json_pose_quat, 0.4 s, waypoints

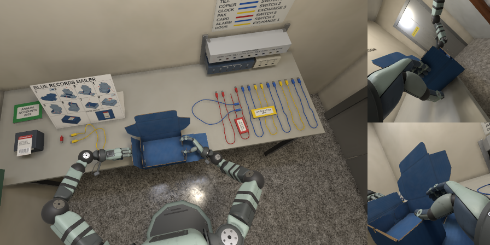R 526 -122 933, 6 99 -10, 94 -3 34, 46, tips 16 12 105, 17 71 105, 4 71 105, -7 71 102. L 521 184 949, 2 -47 -88, -3 88 -47, 60, tips 12 -3 104, 18 -76 106, 3 -75 105, -10 -76 102. Base. Camera 234 -78 2084, 35 -6 -94, -19 -98 0
{"right": {"position": [0.526, -0.122, 0.933], "rotation": [0.367, -0.445, -0.593, -0.562], "gripper": 0.046, "thumb": [0.016, 0.012, 0.105], "index": [0.017, 0.071, 0.105], "middle": [0.004, 0.071, 0.105], "ring": [-0.007, 0.071, 0.102]}, "left": {"position": [0.521, 0.184, 0.949], "rotation": [0.004, -0.016, 0.970, -0.242], "gripper": 0.060, "thumb": [0.012, -0.003, 0.104], "index": [0.018, -0.076, 0.106], "middle": [0.003, -0.075, 0.105], "ring": [-0.010, -0.076, 0.102]}, "base": [0.000, 0.000, 0.000]}

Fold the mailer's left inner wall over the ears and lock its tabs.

{"right": {"position": [0.526, -0.122, 0.927], "rotation": [0.371, -0.449, -0.590, -0.559], "gripper": 0.049, "thumb": [0.013, 0.009, 0.105], "ring": [-0.010, 0.072, 0.102]}, "left": {"position": [0.528, 0.115, 0.946], "rotation": [-0.006, 0.012, 0.967, -0.254], "thumb": [0.013, -0.003, 0.104], "index": [0.018, -0.075, 0.105]}}
